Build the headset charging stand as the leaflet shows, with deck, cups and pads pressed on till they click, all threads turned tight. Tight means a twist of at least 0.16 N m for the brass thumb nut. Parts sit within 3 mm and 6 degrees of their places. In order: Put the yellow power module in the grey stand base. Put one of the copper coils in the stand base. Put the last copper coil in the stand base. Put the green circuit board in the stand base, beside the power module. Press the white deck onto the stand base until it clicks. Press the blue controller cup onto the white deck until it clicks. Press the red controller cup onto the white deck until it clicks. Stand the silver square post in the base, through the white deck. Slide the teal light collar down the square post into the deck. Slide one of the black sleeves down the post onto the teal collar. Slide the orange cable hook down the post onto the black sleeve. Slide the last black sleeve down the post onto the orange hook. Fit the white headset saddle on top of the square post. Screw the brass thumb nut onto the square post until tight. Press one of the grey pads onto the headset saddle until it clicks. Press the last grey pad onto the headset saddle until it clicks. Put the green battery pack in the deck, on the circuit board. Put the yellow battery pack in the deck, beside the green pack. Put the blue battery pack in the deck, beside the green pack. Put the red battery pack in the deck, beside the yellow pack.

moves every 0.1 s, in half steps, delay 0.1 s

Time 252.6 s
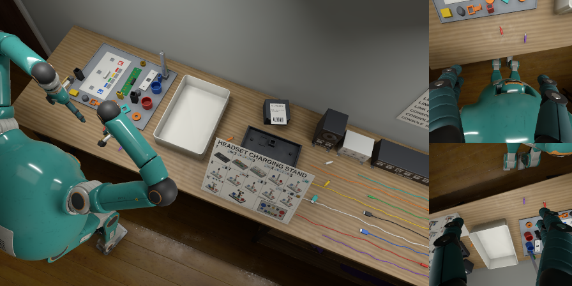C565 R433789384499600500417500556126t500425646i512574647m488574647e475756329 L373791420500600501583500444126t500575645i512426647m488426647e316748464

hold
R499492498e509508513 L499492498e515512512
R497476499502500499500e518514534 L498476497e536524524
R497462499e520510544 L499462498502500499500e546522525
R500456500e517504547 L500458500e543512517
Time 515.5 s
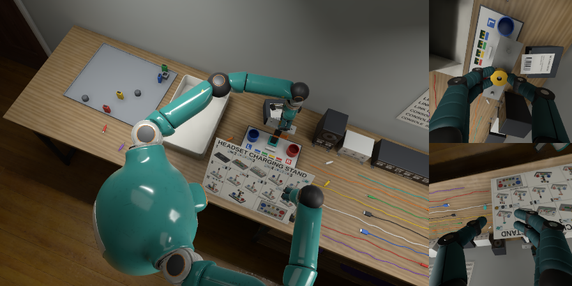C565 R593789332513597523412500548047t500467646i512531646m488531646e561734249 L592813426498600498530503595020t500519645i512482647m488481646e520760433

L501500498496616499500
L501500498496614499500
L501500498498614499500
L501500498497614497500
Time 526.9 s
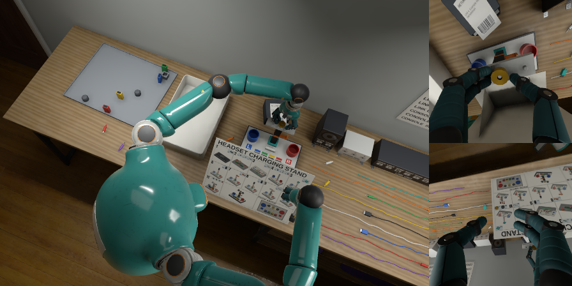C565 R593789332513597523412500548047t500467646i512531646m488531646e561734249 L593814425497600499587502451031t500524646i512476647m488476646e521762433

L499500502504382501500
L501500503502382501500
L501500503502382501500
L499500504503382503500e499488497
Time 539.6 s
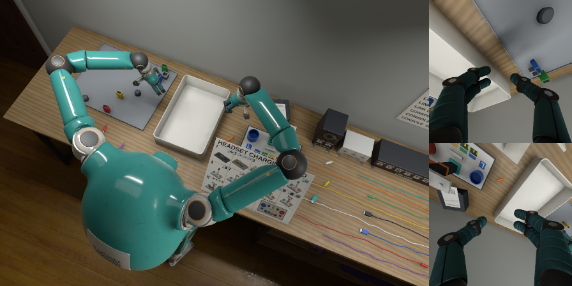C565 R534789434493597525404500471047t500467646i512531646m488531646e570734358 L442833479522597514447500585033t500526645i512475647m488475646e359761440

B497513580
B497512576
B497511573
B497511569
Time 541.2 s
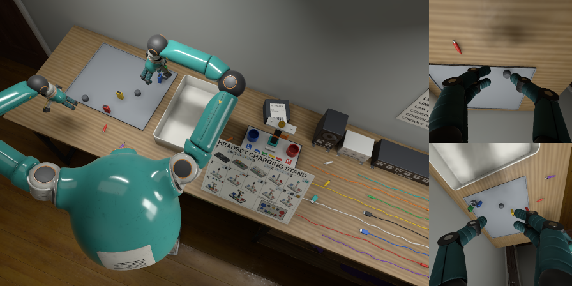C565 R454789465480597517435500424047t500467646i512531646m488531646e529734417 L353833452511597524409500542033t500526645i512475647m488475646e305761379

hold
hold
hold
hold
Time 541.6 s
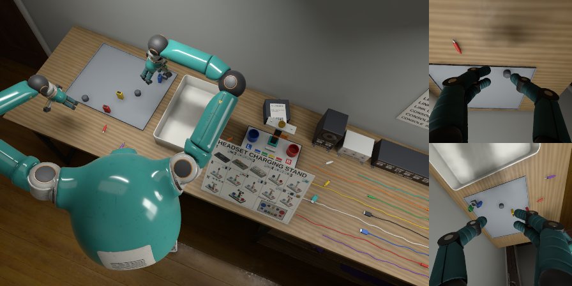C565 R454789465480597517435500424047t500467646i512531646m488531646e529734417 L353833452511597523409500542033t500526645i512475647m488475646e305761379

R489522509
R477546519t500505499i500497500m500497500
R464572530t500503500
R453588536500498500500t500505499i500497500m500497500
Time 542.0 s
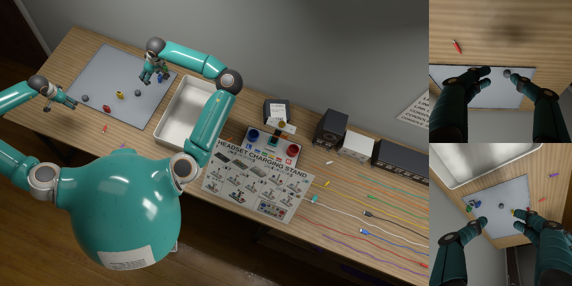C565 R450798468480597517435500424042t500470645i512529646m488529646e525738421 L354833452511597523409500542033t500526645i512475647m488475646e305761379

R446600541t500510498i500492499m500492499
R444606543t500502500i500499500m500499500
R444608545t500497501m500501501e434554540
R444606545502498502500i500503501m500503501e431558535
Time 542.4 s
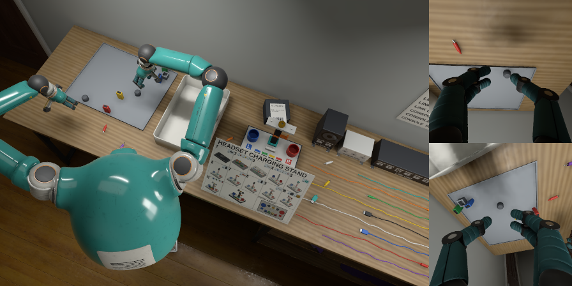C565 R438820478481597516436500423035t500474645i512526646m488526646e511749431 L353833452511597523409500542033t500526645i512475647m488475646e305761379

R444606545
R446608543
R448604542
R453598536502498500500
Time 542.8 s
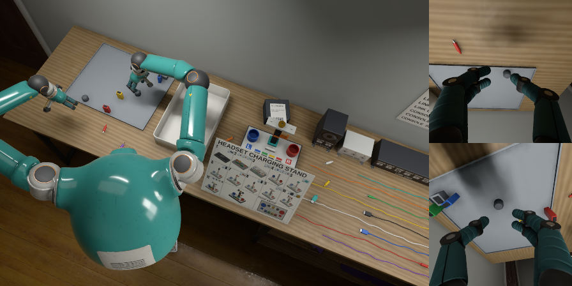C565 R426843487480597516437500423039t500471645i512528647m488527647e495765437 L353833452511597523409500542033t500526645i512475647m488475646e306761379

R469582524
R484564512
R496534503
hold
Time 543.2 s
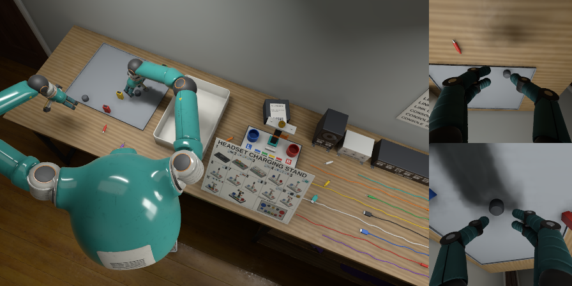C565 R422857491480597516437500422039t500471645i512528647m488527647e488775437 L353833452511597523409500542033t500526645i512475647m488475646e305761379

hold
hold
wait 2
R502500500
hold
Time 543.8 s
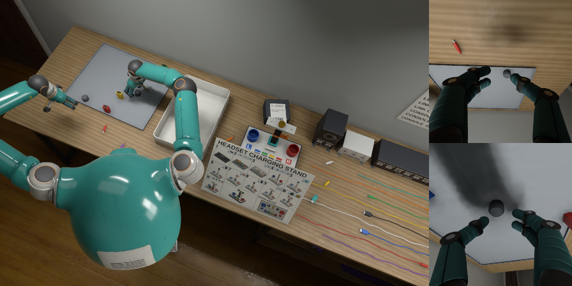C565 R422857491480597517437500422039t500471645i512528647m488527647e488775437 L353833452511597523409500542033t500526645i512475647m488475646e305761379

R502500502
hold
hold
hold
R506514503500500502500
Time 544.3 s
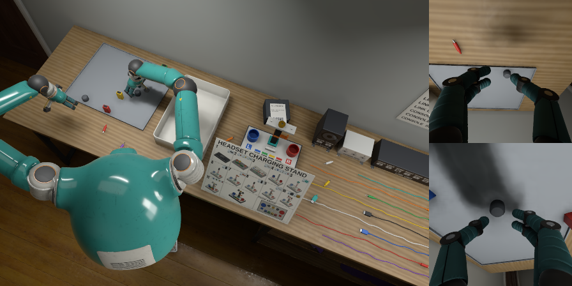C565 R423857491480597517437500422039t500471645i512528647m488527647e488775437 L353833452511597523409500542033t500526645i512475647m488475646e305761379

R511528506
R509532505500500502500
R502522502
R500514500
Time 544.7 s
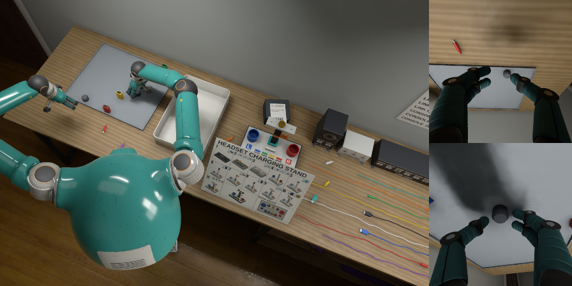C565 R424862492479596516437499422039t500471645i512528647m488527647e489779437 L354833452511597523409500542033t500526645i512475647m488475646e306761379

R500504500
hold
hold
R500500500t500508500i500491500m500491500 Lt500503500i500497500m500497500
Rt500503499i500497499m500497499
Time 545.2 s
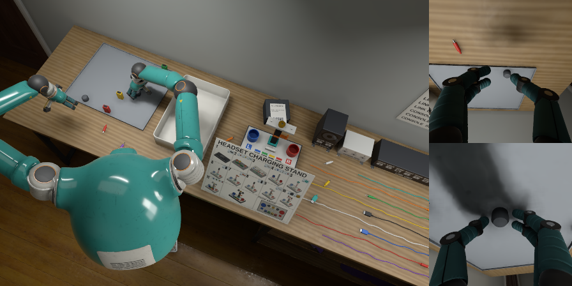C565 R424863492479596517437500422039t500471645i512528647m488527647e489779437 L353833452511597523409500542034t500526645i512475647m488475646e306761379

Rt500512496i500490497m500490497 Lm500497500
Rt500504500i500495500m500495500
Ri500497501m500497501
Rt500505499i500496499m500497499
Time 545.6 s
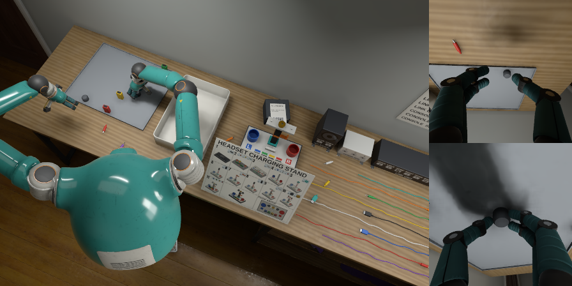C565 R424863492479596517437500422025t500478645i512521646m488520646e489779437 L353833452511597523409500542039t500529645i512472647m488472647e306761379

Rt500517493i500488496m500489496
Rt500527487i500480492m500481492
R500492500
R502474498t500526487i500478491m500480492
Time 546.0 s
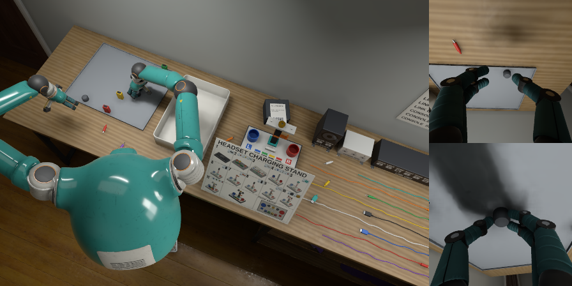C565 R424863492479596517437500422021t500481644i512520646m488518646e489779437 L353833452511597523409500542039t500529645i512472647m488472647e305761379

R509452493500494498500t500525488m500479492
R520434483498484498500
R534418472498472498500m500480492
R547404462496462497500
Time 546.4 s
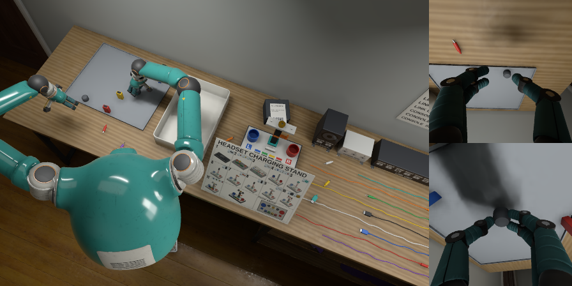C565 R427852489479597515444500417020t500481644i512520646m488518646e497770437 L353833452511597523409500542039t500529645i512472647m488472647e305761379

R556394455496456497500 L501504510
R557392453496456497500 L505512527
R557394453496456497500e568440475 L508522547
R557394453496454497500 L509530568500498500500
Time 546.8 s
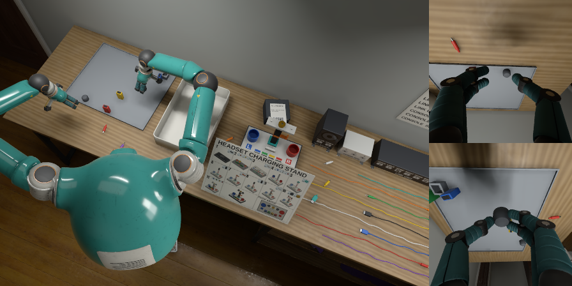C565 R439829479477597507472500404020t500481644i512520646m488518646e513756433 L354834456511597523409500542039t500529645i512472647m488472647e308763384

R557392451498454500500 L511538584
R557390451498454502500 L514542595
R557394453496454501500 L511554582
R554398455496456501500 L509568556
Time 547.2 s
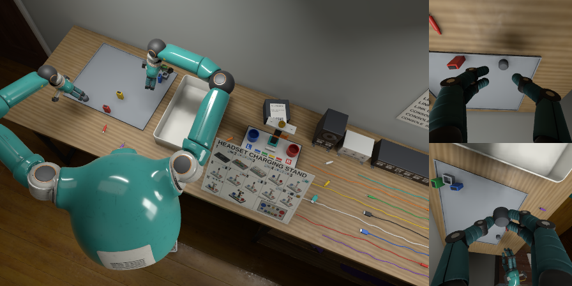C565 R451806468476597499505500400020t500481644i512520646m488518646e526747425 L357843474511597523409501542040t500529645i512472647m488472647e318772398

R545426462497462504500 L504570531502498500500
R530474474497474504500 L501560510
R516506484498486502500 L500540502
R507508495498494500500 L498520500
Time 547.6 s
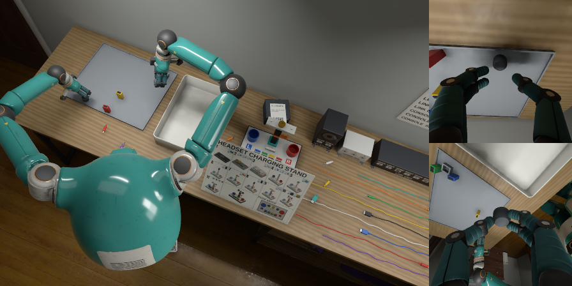C565 R459795461475596492529500404020t500481644i512520646m488518646e533746421 L357856480511597523409501541040t500529645i512472647m488472647e322780402

R502502500
hold
hold
R500500500 L502514498
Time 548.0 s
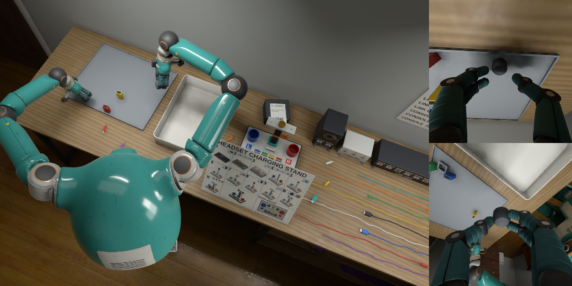C565 R460795460475596491530499405020t500481644i512520646m488518646e533746421 L357857480511597524409500541040t500529645i512472647m488472647e322780402

L503528496498500502500
L502530498
L502522500
hold
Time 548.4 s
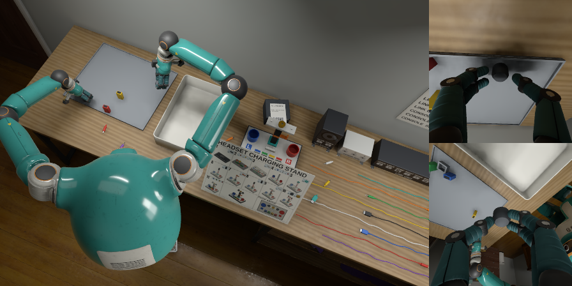C565 R460796461475596491530499405020t500481644i512520646m488518646e533746421 L357862480510597523409500541040t500529645i512472647m488472647e323783402

hold
L500500500
hold
Lt500496500i500504500m500504500
Lt500488500i500512500m500512500
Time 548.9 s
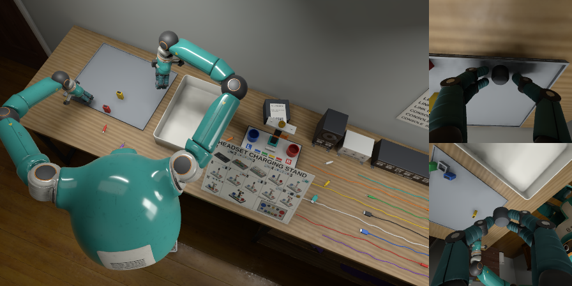C565 R460795460475596491530499405020t500481644i512520646m488518646e533746421 L357863480510597523409500541038t500528645i512473647m488473647e323783402

Lt500497500i500502500m500502500
Lt500488496i500510497m500509497
Lt500479491i500516494m500517494
Lt500472486i500523491m500523491
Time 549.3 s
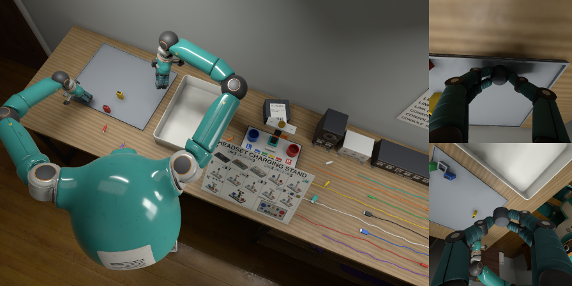C565 R460796460475596491530499405020t500481644i512520646m488518646e533746421 L358863480510597523409500541023t500520644i512480646m488479646e323783402

L500498500
L500484500m500522492
L502468498500502500500t500475488e496476497
L509450491500508500500
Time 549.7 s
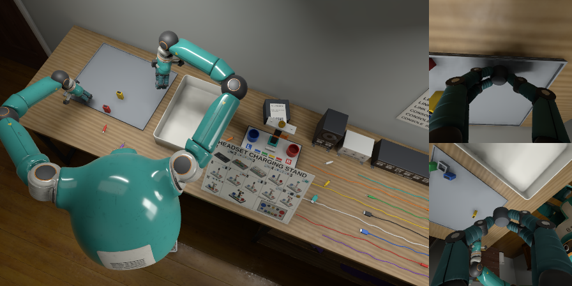C565 R460795461475596491530499405020t500481644i512520646m488518646e533746421 L358860479510597523409500541022t500519644i512481646m488480646e322781402

L516436484500516500500
L528422471498526502500
L537406463498534502500
L542400457498538500500
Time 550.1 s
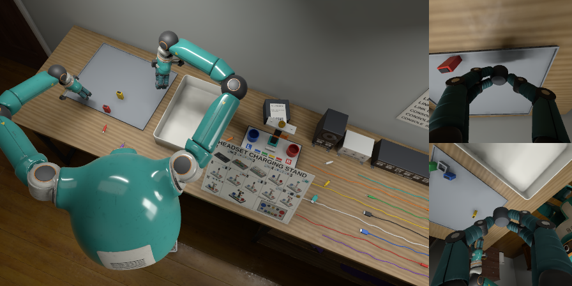C565 R460796461475596491530499405020t500481644i512520646m488518646e533746421 L363843474513597520418499557022t500519644i512481646m488480646e319771399

L544398455498540500500
L544398455498540500500
L544400457498540500500
L542400457498540498500
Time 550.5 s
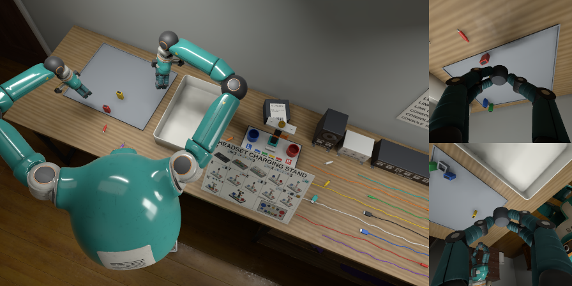C565 R460796460475596491530499405020t500481644i512520646m488518646e533746421 L373822464518597515438499578022t500519644i512481646m488480646e318762396

L542400457500540498500e505454493
L542404457500538498500
L539416461500536498500
Ri500477490 L528462471500526498500
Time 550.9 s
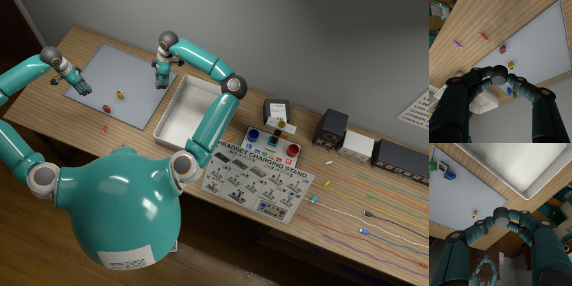C565 R460795460475596491530499405020t500481644i512520646m488518646e533746421 L382801454523597510463499593022t500519644i512481646m488480646e319753394

L518502484500516498500
L507514493
L502506498
hold
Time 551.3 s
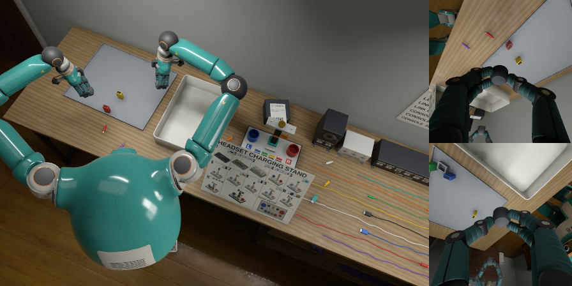C565 R460795460475596491530499405020t500481644i512520646m488518646e533746421 L384802452524597508470499595022t500519644i512481646m488480646e318754395

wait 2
B500498496
B499493489
B498488482
B497483475
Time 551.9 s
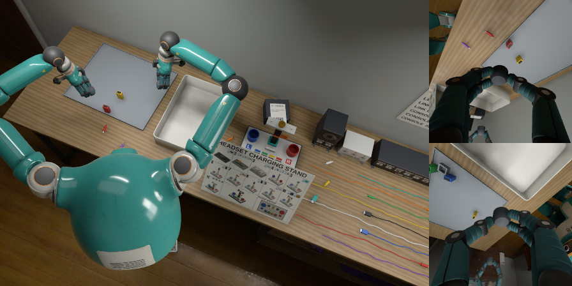C565 R463795460475597492528499404020t500481644i512520646m488518646e538746418 L388802453525597508471500596022t500519644i512481646m488480646e323754398

B496479468
B495476461
B495473456
B494469451
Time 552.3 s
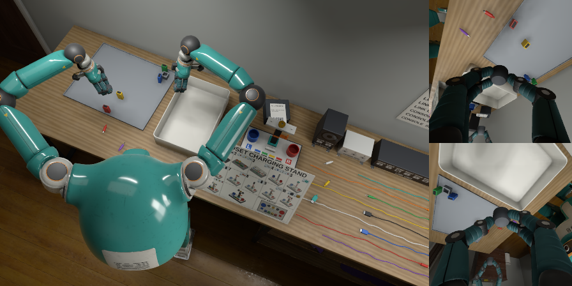C565 R486796456474596494518499402020t500481644i512520646m488518646e557746405 L410802456525597505482500598022t500519644i512481646m488480646e341754410

Lt500476489i500522491m500523491 B493467448
B493465444
B493464443
B492462441
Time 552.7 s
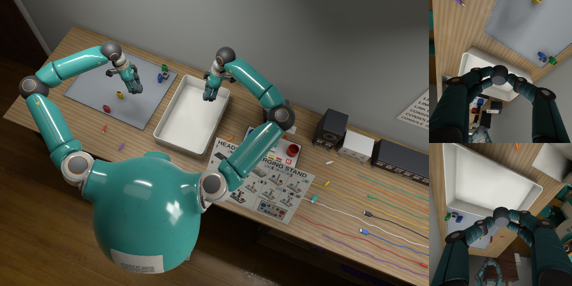C565 R519795445474596499502499400020t500481644i512520646m488518646e582746383 L445802458526597501498500600022t500519644i512481646m488480646e369754423

B492462441
B492464442
B493466444
B493467448
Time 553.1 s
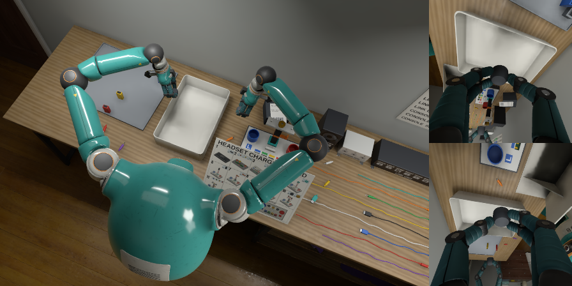C565 R554796426474596503484499401020t500481644i512520646m488518646e604746355 L483802452525597496515500599022t500519644i512481646m488480646e402754431

B494469451
B495472456
B495476462
B496480468
